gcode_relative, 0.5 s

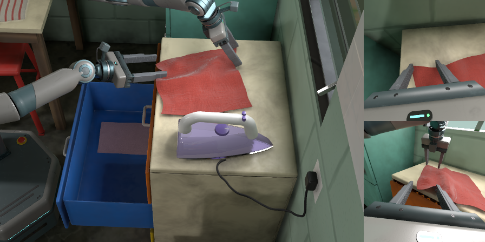R 570 522 1026, 32 91 -27, 94 -33 2, 77. L 703 755 1028, 31 39 -87, 78 -63 -1, 76. Camera 1484 -237 2200, -46 44 -78, 68 73 1

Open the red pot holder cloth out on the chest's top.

T1 G91 G1 X6.5 Y-14.8 Z47.2 A0.0 B0.0 C0.0 S76.5
T2 G91 G1 X-6.2 Y-6.1 Z47.3 A0.0 B0.0 C0.0 S75.8
